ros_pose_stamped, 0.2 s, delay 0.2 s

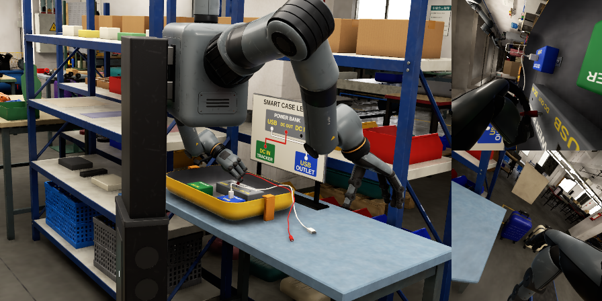R 388 -293 261, 0 0 -100, 100 0 0, 96, tips 17 -13 122, 29 106 123, 6 107 125, -18 107 121. L 363 540 77, 64 -13 -76, -4 98 -20, 1, tips 17 -31 108, 24 -53 109, 6 -45 66, -13 -42 58. Base. Camera -326 -1365 651, 30 93 -22, 95 -30 4
right_pose: {position: {x: 0.3885, y: -0.2926, z: 0.2607}, orientation: {x: -0.707, y: -0.707, z: 0.000, w: 0.000}}
right_gripper: {position: 0.0960}
right_thumb: {thumb_x: 0.0168, thumb_y: -0.0127, thumb_z: 0.1219}
right_index: {index_x: 0.0291, index_y: 0.1060, index_z: 0.1235}
right_middle: {middle_x: 0.0056, middle_y: 0.1070, middle_z: 0.1246}
right_ring: {ring_x: -0.0180, ring_y: 0.1068, ring_z: 0.1211}
left_pose: {position: {x: 0.3633, y: 0.5402, z: 0.0774}, orientation: {x: -0.053, y: 0.936, z: -0.090, w: 0.335}}
left_gripper: {position: 0.0008}
left_thumb: {thumb_x: 0.0165, thumb_y: -0.0315, thumb_z: 0.1077}
left_index: {index_x: 0.0244, index_y: -0.0526, index_z: 0.1088}
left_middle: {middle_x: 0.0056, middle_y: -0.0450, middle_z: 0.0656}
left_ring: {ring_x: -0.0134, ring_y: -0.0420, ring_z: 0.0584}
base: {forward: 0.0000, left: 0.0000, turn_left: 0.000}

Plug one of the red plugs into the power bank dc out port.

right_pose: {position: {x: 0.3888, y: -0.2925, z: 0.2606}, orientation: {x: -0.707, y: -0.707, z: 0.000, w: 0.000}}
left_pose: {position: {x: 0.3601, y: 0.5421, z: 0.0773}, orientation: {x: -0.065, y: 0.935, z: -0.123, w: 0.326}}
left_gripper: {position: 0.0000}
left_thumb: {thumb_x: 0.0195, thumb_y: -0.0365, thumb_z: 0.1067}
left_index: {index_x: 0.0234, index_y: -0.0485, index_z: 0.1061}
left_middle: {middle_x: 0.0056, middle_y: -0.0450, middle_z: 0.0651}
left_ring: {ring_x: -0.0135, ring_y: -0.0420, ring_z: 0.0585}
